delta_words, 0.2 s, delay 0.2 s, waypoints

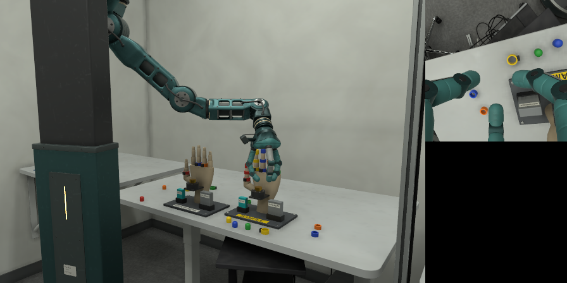R 172 265 1080, 2 98 -21, -11 21 97, 43, tips 0 -30 152, 26 15 153, -26 15 152. Base. Camera 459, 0 14 99, 100 0 0

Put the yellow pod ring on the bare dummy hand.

R down 40 close 1t500500500i500500500m500500500 B500500500
